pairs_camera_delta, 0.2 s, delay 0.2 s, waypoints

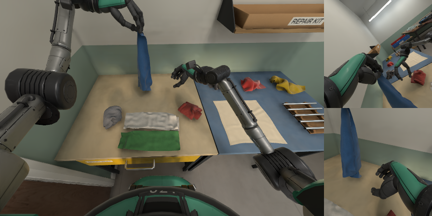R 64 -137 550, -55 38 74, -8 -91 41, 42, tips 15 18 124, 21 75 125, 4 75 125, -13 76 122, -28 77 109. L -90 -297 411, 57 49 66, -82 38 43, 0, tips 14 -47 121, 24 -52 125, 4 -56 125, -13 -49 122, -28 -51 109. Base. Head 0 46. Camera 1303, 0 -61 -79

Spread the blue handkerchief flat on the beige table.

R: position x=-10 y=-3 z=+21 rotation rx=-6.0 ry=-9.9 rz=+9.5 grip=-1 thumb thumb_x=+0 thumb_y=+0 thumb_z=+0 middle middle_x=+0 middle_y=+0 middle_z=+0 ring ring_x=+0 ring_y=-1 ring_z=+0 little little_x=+0 little_y=+0 little_z=+0 | L: position x=+0 y=+0 z=+0 thumb thumb_x=+5 thumb_y=-21 thumb_z=-11 index index_x=-4 index_y=+13 index_z=-7 middle middle_x=+0 middle_y=+9 middle_z=-4 ring ring_x=+0 ring_y=-1 ring_z=+0 little little_x=+0 little_y=-1 little_z=+0 | base forward=+0 left=+0 turn_left=+0.0
